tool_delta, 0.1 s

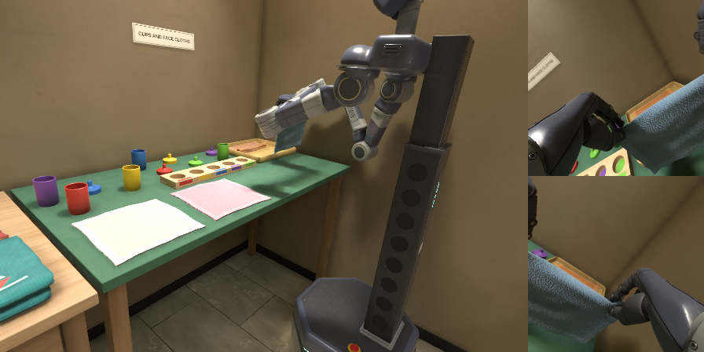R 223 175 1537, -37 89 25, -69 -45 57, 8, tips 12 37 125, 22 51 126, 4 69 125, -13 53 121, -28 55 109. L 94 175 1384, -32 89 32, 68 45 -57, 4, tips 15 -35 125, 21 -54 125, 4 -55 126, -13 -47 122, -27 -49 109. Base. Camera 417, 2 33 94, 100 -7 0

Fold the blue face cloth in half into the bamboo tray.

R500500500500500500492t503506499i499496498m500500500r500500500l500500500 L500500500500500500496t500497499i500502499m500501500r500500500l500500500 B445500501
